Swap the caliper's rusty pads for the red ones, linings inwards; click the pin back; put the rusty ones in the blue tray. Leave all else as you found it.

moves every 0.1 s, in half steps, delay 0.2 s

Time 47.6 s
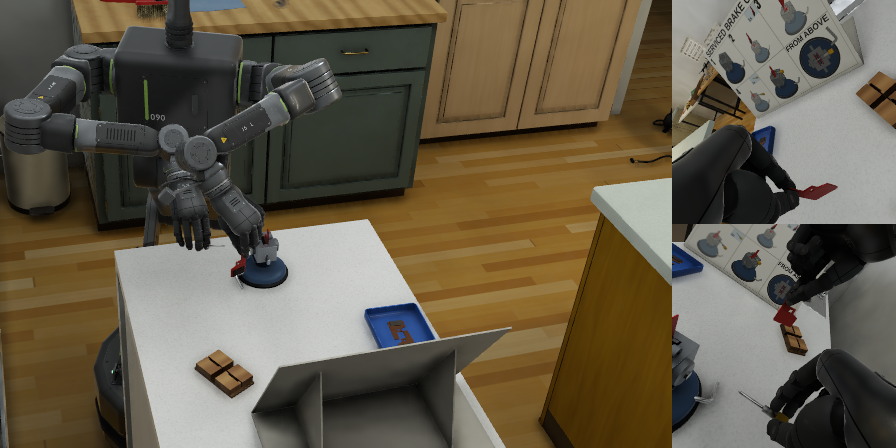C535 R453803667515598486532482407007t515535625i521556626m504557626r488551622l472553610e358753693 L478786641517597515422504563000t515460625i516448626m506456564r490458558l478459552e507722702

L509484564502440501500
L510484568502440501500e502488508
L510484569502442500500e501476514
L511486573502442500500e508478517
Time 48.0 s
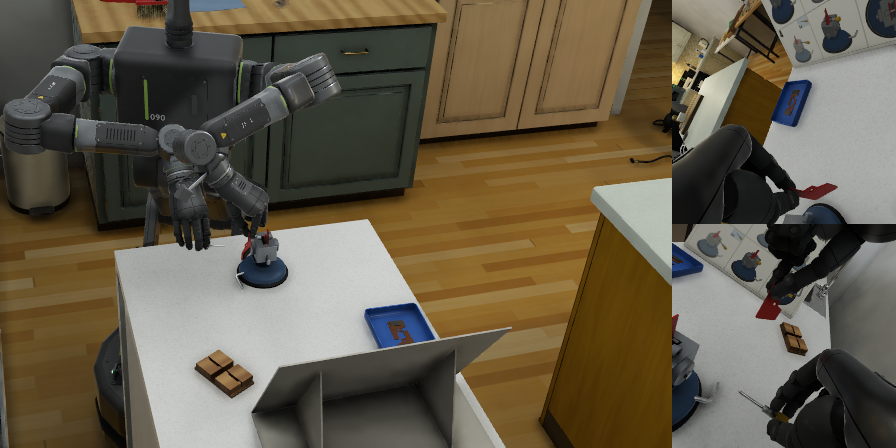C535 R453803667515598486532482407007t515535625i521556626m504557626r488551622l472553610e358753693 L480783653509597521404504526000t515460625i516448626m506456564r490458558l478459552e506720703

L512488575502442501500e519482520
L512492577502442501500e521476526
L513496579502444501500e523474529
L509502570502454501500e524484523
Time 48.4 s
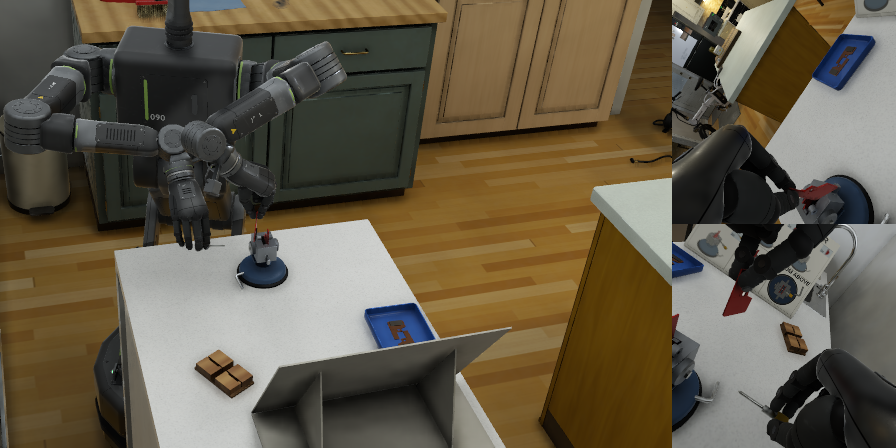C535 R453803667515598486532482407007t515535625i521556626m504557626r488551622l472553610e358754693 L482780668500597523401504487000t515460625i516448626m506456564r490458558l478459552e509715707

L505512548503466503500e523500511
L500512527502480501500
L499508513502490501500
L497500505
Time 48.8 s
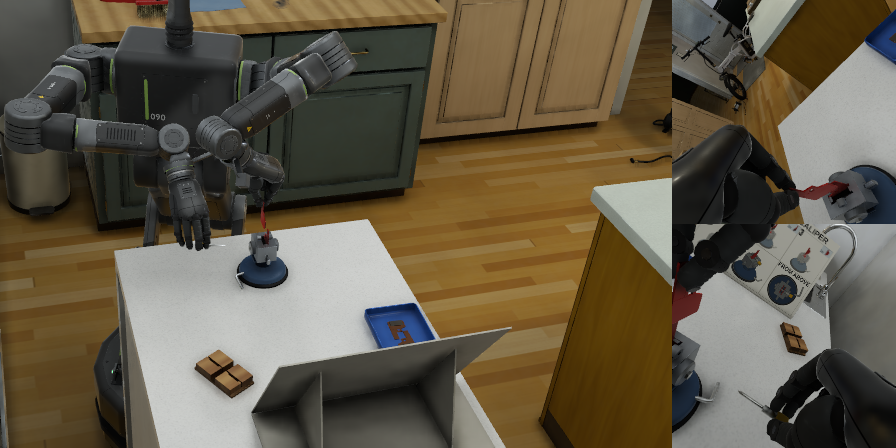C535 R453803668515598486532482407007t515535625i521556626m504557626r488551622l472553610e358753693 L484782679493597522409503459000t515460625i516448626m506456564r490458558l478459552e513711712

hold
hold
L495510503501502498500
L493522504501502496500
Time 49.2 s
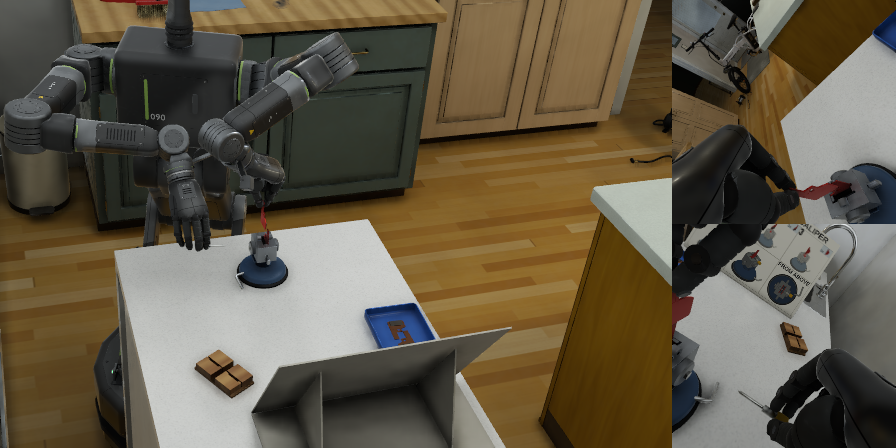C535 R453803667515598486532482407007t515535625i521556626m504557626r488551622l472553610e358753693 L484783680492597523410503457000t515460625i516448626m506456564r490458558l478459552e514712712

L495530503501502494500
L495530503
L497530503499500496500
L497524503
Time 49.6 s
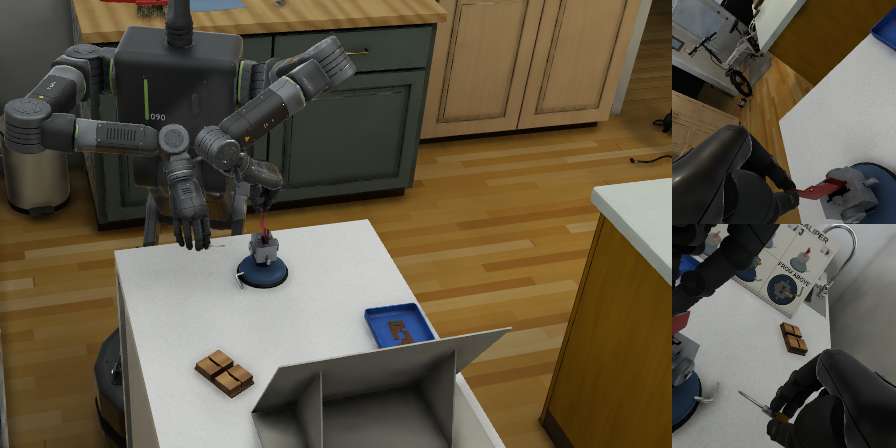C535 R453803667515598486532482407007t515535625i521556626m504557626r488551622l472553610e358753693 L484787680496597523410506458000t515460625i516448626m506456564r490458558l478459552e513713710

L499514502
hold
L499498502
hold
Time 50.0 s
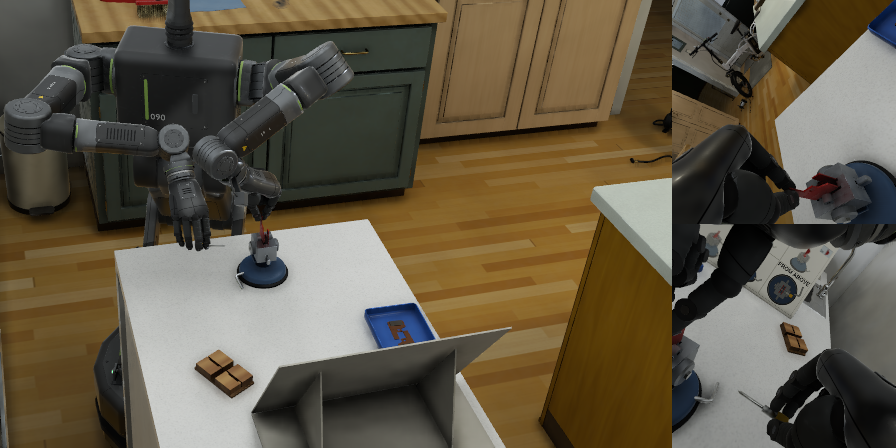C535 R453803667515598486532482407007t515535625i521556626m504557626r488551622l472553610e358753693 L484792680497597523410507458000t515460625i516448626m506456564r490458558l478459552e512715708

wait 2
L499500502
L499502502
L499506502
L496506501
L497506503
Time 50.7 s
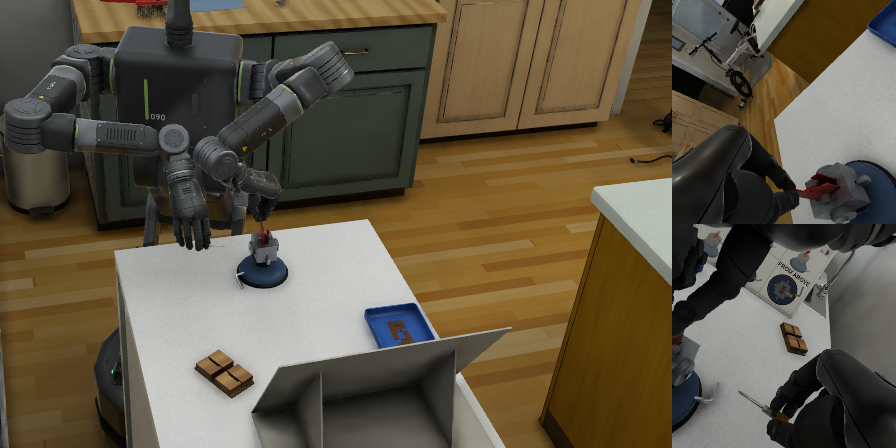C535 R453803667515598486532482407007t515535625i521556626m504557626r488551622l472553610e358753693 L484792680497597523410507458000t515460625i516448626m506456564r490458558l478459552e512716708

hold
L499500502
hold
hold
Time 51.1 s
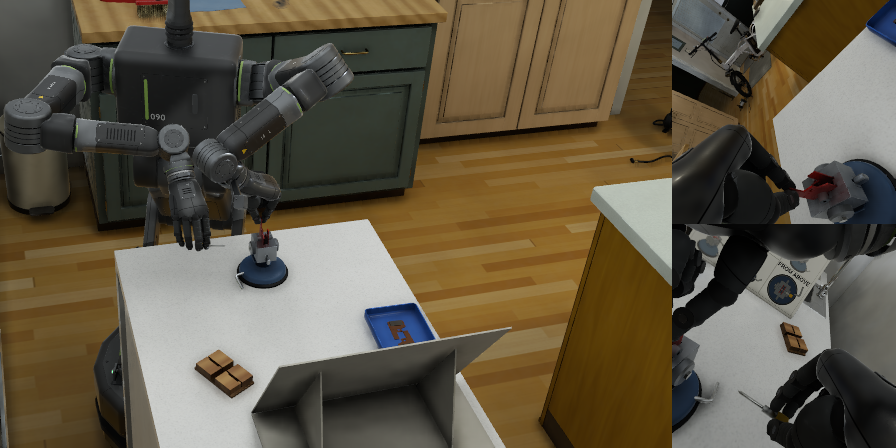C535 R453803667515598486532482407007t515535625i521556626m504557626r488551622l472553610e358753693 L484794680497597523410507458000t515460625i516448626m506456564r490458558l478459552e512716708

L499506502
L499514502
L499520502
L498518500t502492498i501507498
L499510502t500497499i500502499
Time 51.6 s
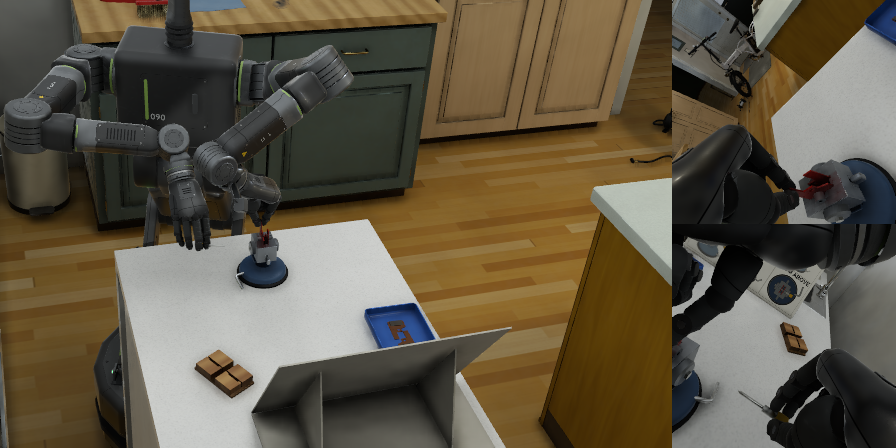C535 R453803667515598486532482407007t515535625i521556626m504557626r488551622l472553610e358753693 L484796680497597523410507458000t515460625i516448626m506456564r490458558l478459552e512717707

L499502502t500501500i500499500
Lt500501500
Lt500501500i499497501
Lt500501500i499495501
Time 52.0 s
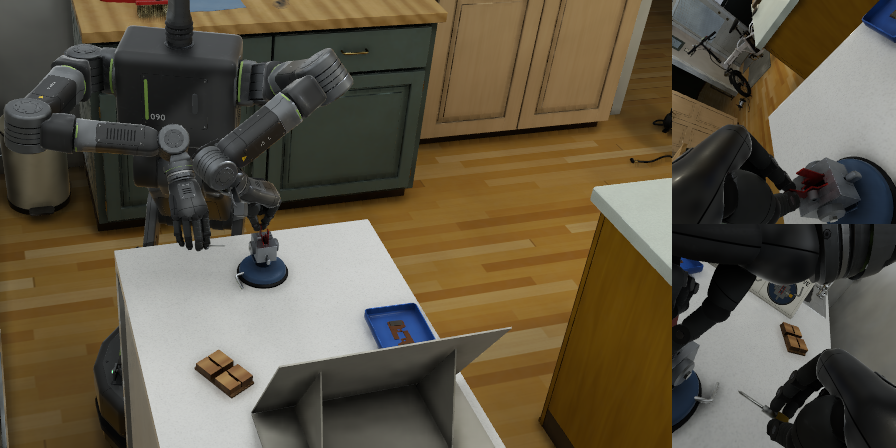C535 R453803667515598486532482407007t515535625i521556626m504557626r488551622l472553610e358753693 L484798680497597523410507458000t515462625i517449626m506456564r490458558l478459552e512718706

Lt501504499i499490500m500500502r500500501l500500501
Lt501507499i499489499m500501505r500502503l500500503
Lt500505499i499492499m500500506r501503504
Li500496500r500501506l501502505
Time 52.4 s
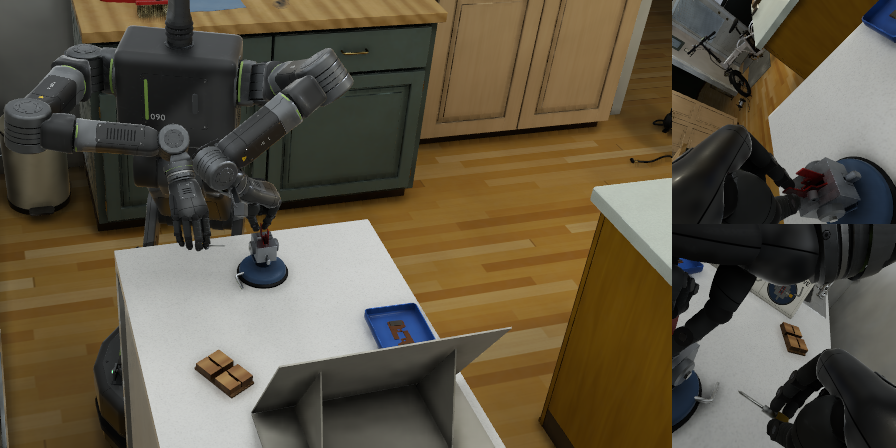C535 R453803667515598486532482407007t515535625i521556626m504557626r488551622l472553610e358753693 L484798680497597523410507458000t515465625i516444626m506456565r490458558l478459553e512719706

Lm500499503r500500504
Li500501500m500500502r500499503
Lm500500502r500500502l500500502
Lm500500502
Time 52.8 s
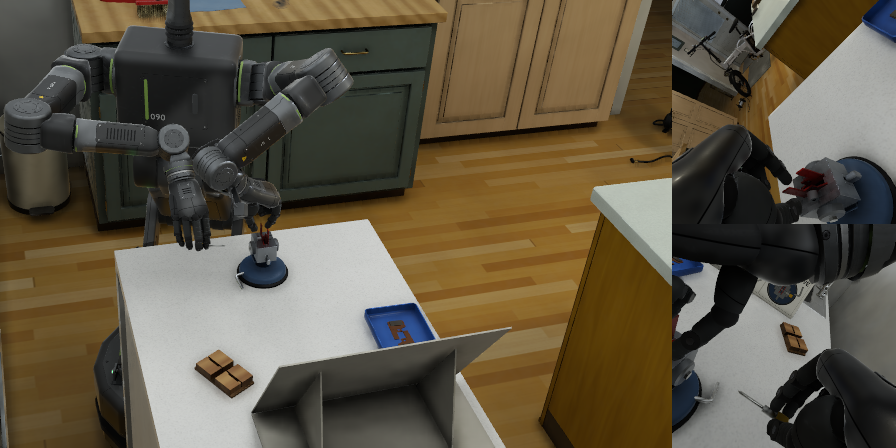C535 R453803667515598486532482407007t515535625i521556626m504557626r488551622l472553610e358753693 L484798680497597523410507458007t515468624i516438626m506456571r490460564l479461558e512719706

Lr500500501l500500501
Lt500499500m500500502
Rt501511497i499495498m500494497 L499488502
Rt501516494i499492496m500493496 L499470502
Rt501517494 L512450505496504509500t500506500i499494500
Rt501517494i500492497m500493497r500499500l500499500 L531438511489510523500t500509500i499492500
R509496504 L553442516482516537500t500508500e607480585
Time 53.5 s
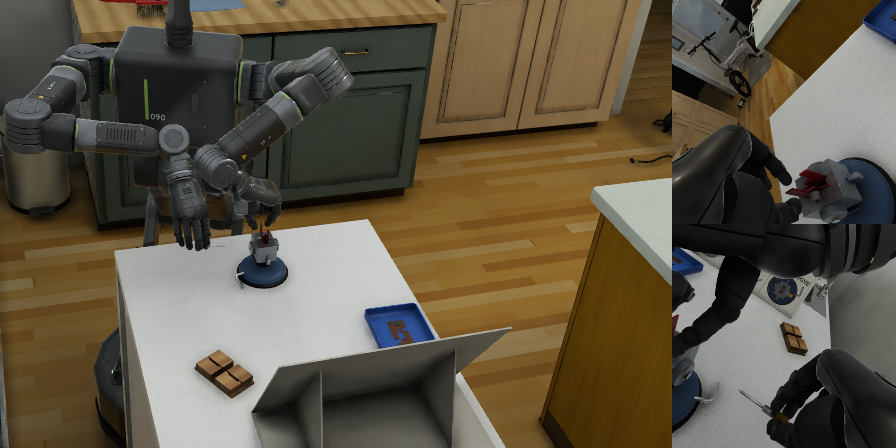C535 R453803667515598486532482407006t516535624i521556625m504557625r488551622l472553610e358753693 L484796680497597523410507458006t515468624i516438626m507456574r490460566l479461559e512718707

R527498508500498500500m501492497 L566456519478520544500i500496500
R546498514500494500500 L571472520480520544500
R561498516500492500500 L573484520482518543500
R560498517500492500500 L561490516486514536500
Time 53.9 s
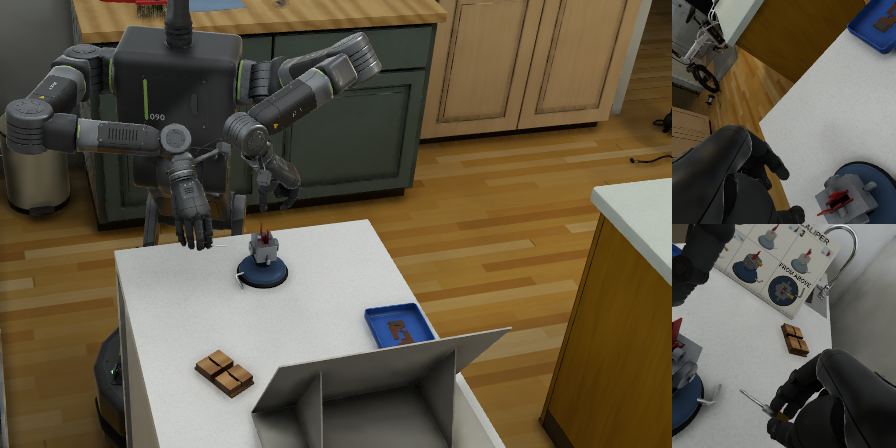C535 R455803668515598486532482407005t516536624i521556625m503557625r488550622l472552610e360753693 L492785682477596514407482467018t515476624i515431626m507456574r490460566l479461559e531714722

R547498515500494500500 L548494511490510527500
R525498510 L527496508495506515500
R507496504500498498500
hold
